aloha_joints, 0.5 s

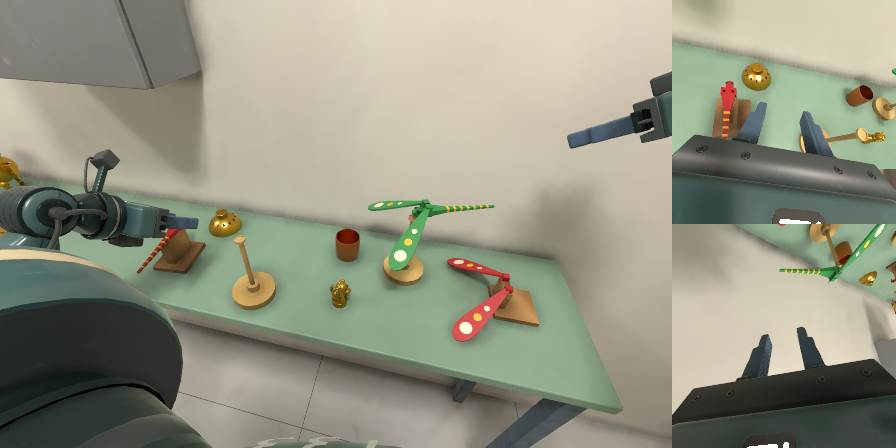R joints 71 8 -17 70 -122 93 153, 640 -67 1123, 39 67 -63, -86 51 1, 36. L joints -26 31 61 128 -117 80 -6, 326 518 945, 77 7 -64, 16 -98 8, 48. Torso joints 358. Base. Head 30 40. Camera 103 43 1296, 66 39 -64, 50 -86 0
[-0.450, 0.539, 1.071, 2.235, -2.035, 1.395, -0.108, 0.43, 1.237, 0.145, -0.298, 1.214, -2.122, 1.621, 2.678, 0.33, 0.358, 0.000, 0.000, 0.000, 0.529, 0.693]

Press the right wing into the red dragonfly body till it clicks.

[-0.531, 0.494, 1.145, 2.135, -2.183, 1.376, -0.132, 0.43, 1.238, 0.145, -0.298, 1.213, -2.122, 1.621, 2.678, 0.33, 0.358, 0.000, 0.000, 0.000, 0.529, 0.693]
